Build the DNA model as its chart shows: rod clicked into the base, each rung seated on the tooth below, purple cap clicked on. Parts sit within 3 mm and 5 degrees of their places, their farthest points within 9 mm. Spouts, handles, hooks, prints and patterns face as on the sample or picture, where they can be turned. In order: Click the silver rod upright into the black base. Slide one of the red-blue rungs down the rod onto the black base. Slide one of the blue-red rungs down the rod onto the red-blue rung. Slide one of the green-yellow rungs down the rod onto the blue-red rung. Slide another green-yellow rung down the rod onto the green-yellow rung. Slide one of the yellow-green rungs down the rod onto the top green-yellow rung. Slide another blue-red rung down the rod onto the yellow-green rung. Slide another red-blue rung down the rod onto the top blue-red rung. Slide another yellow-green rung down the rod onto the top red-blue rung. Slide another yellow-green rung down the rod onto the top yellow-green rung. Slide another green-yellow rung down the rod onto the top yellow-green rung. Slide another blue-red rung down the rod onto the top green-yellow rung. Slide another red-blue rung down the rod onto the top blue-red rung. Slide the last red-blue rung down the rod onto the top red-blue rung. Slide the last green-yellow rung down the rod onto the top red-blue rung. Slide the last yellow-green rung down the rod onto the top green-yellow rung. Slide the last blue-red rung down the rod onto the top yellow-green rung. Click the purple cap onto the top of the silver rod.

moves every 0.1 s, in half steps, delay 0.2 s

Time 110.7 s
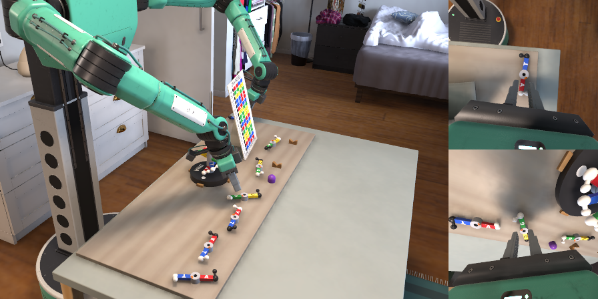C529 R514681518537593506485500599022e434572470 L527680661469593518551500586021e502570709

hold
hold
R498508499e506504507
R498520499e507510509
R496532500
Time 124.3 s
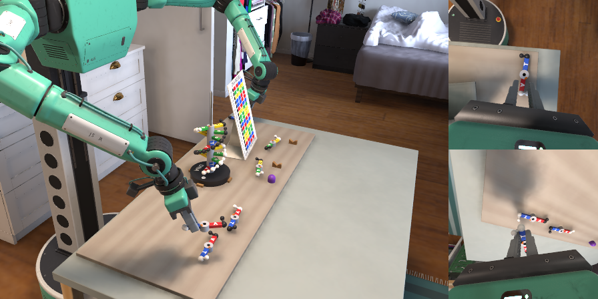C529 R487662456536593507480500598012e387563444 L527680661469593518551500586021e502570709

R521442592500472500500e534476508
R521442592502474501500e536476511
R523442593502474501500e543482512
R522444590500474500500e542480514 Le505502493
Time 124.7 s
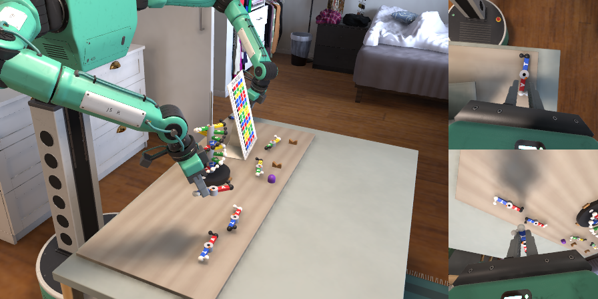C529 R491652473534593513463501593012e391559445 L527680661469593518551500586021e502570709

R520444591501472498500e545476517
R517444592500472500500
R517436592500472500500
R512440592500472500500
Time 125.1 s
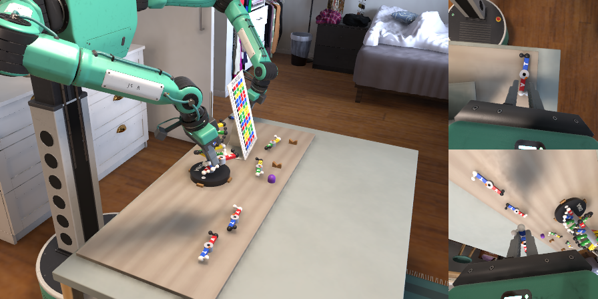C529 R497639494531593521444500583012e401553449 L527681661469593518551500586021e502571709

R505444594502474501500e549476523
R499444593502472501500
R493442593501472498500
R482446592501472498500
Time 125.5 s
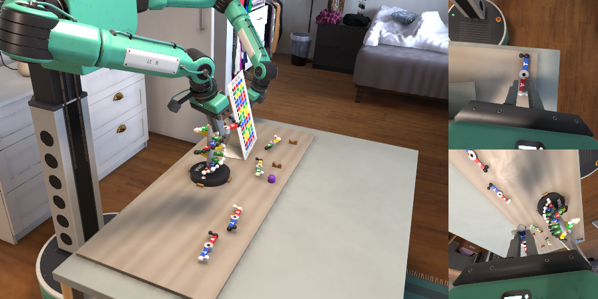C529 R499628511526593525430500572012e408549452 L527680661469593518551500586021e502570709

R472444590500474500500e532474522
R465448587500474500500e528474521
R464456578500476500500e526478520
R468470565502480501500e524484519
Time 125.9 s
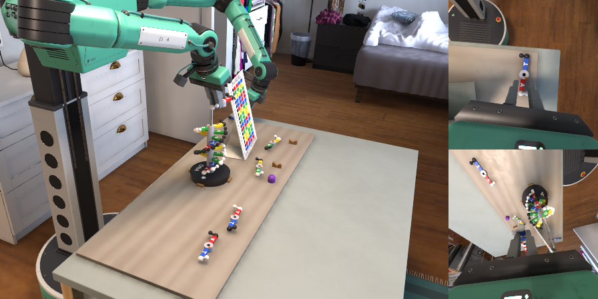C529 R496615533520593531416500554012e417542457 L527680661469593518551500586021e502570708

R477484544502486501500e517494512
R485498524500492500500
R491502511500496500500
hold
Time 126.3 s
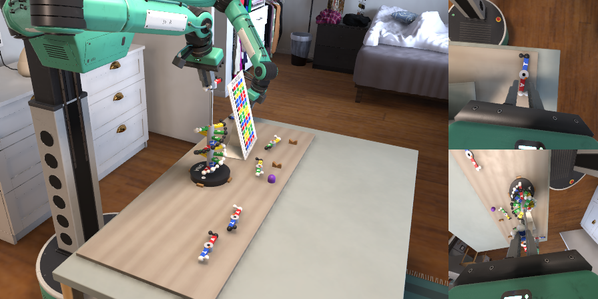C529 R490610546516593533410500543012e420539460 L527680661469593518551500586021e502570708

hold
hold
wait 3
R495500496
hold
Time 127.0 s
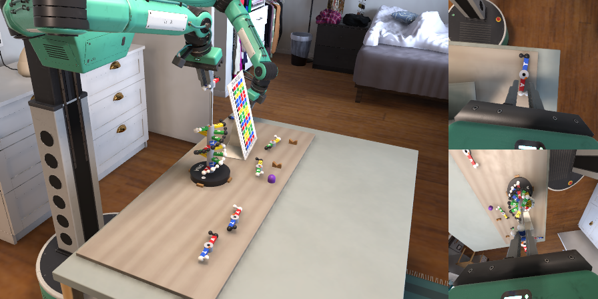C529 R490610547515593533409500542012e420539460 L527680661469593518551500586021e502570708

hold
hold
R498506499501498498500 L498508499
R498512499 L498520499502500501500
R498518499 L496530498
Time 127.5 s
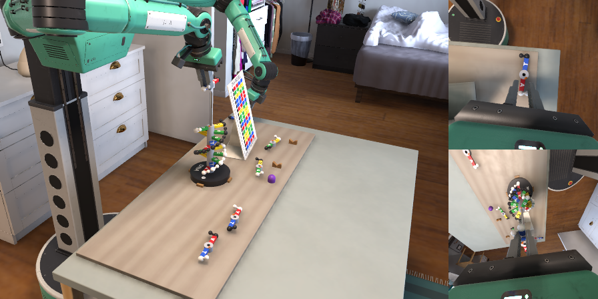C529 R490610546515593533409500542012e420540460 L527680661469593518551500586021e502570708

R498522499 L496534498
R498528499 L497530501
R496536498 L496520500
R496550498e510524502 L498508499
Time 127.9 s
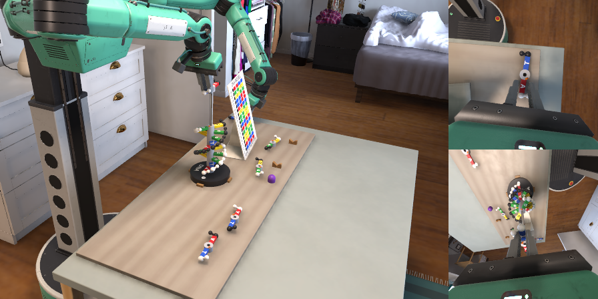C529 R490615546516593534409500541012e421543460 L527687661468593519551500586021e503574705

R496566498e512530503 L498500499501500498479
R498578499e515542504
R498580499e514544504 L496498498500500500500
R496570498e513538506
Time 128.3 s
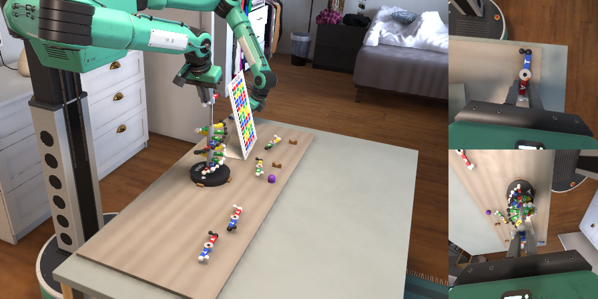C529 R490627546516593534409500541012e423549461 L527689661469593519551499586012e503575705

R496552498e512530507 L498496499
R498534499e510518507 L498486499
R498520499e504516502 L497472501
L496448498
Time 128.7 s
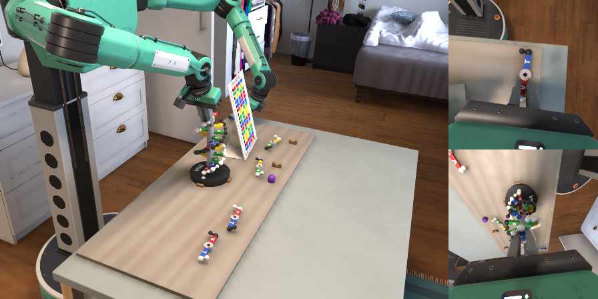C529 R490641546516593534409500541012e425555462 L527689661468593519551500586011e503574705

R496502498500500500510 L497424497
R496500498500500500500 L496404494500502500500
L495392491500504500500e486456527
L493386486502506501500e489454521
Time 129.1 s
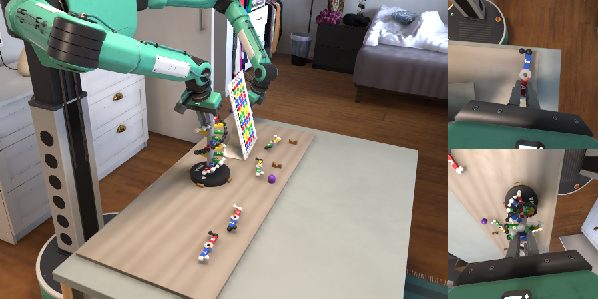C529 R490643546515593534409500541022e425557461 L527677660469593519551500586011e501568711

R498496499 L492386479502508501500e494456513
R498488499 L490388474502510501500
R496474498 L489390469499512502500
R497454497 L487392464499514502500
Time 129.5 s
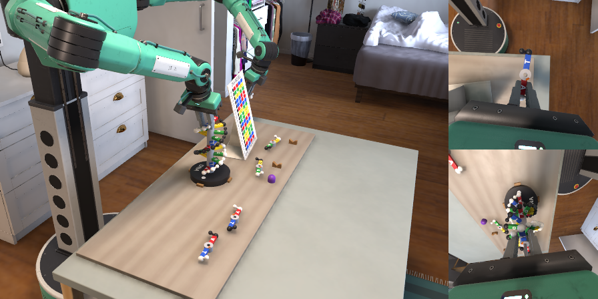C529 R490643546515593534409500541022e425556461 L526654657470593520555500583011e498558715

R497442492e491470496 L484394461502514501500e507462488
R503448473e482472490 L483398453502516501500e515462476
R511464455500498500500 L482402446500518500500e518462469
R519492436 L479412432500520500500
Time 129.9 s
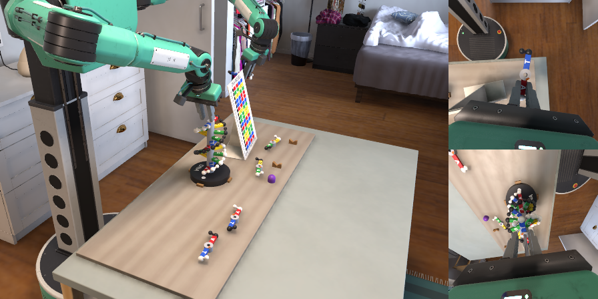C529 R490633545516593534409500541022e422551460 L523631649472593523563500578011e498551714

R519518430500496500500 L477422422502520501500
R522544423 L472436414501520503500
R525558417500496500500 L471448407500520500500
R525566417e492542494 L468462401500520500500e538468407
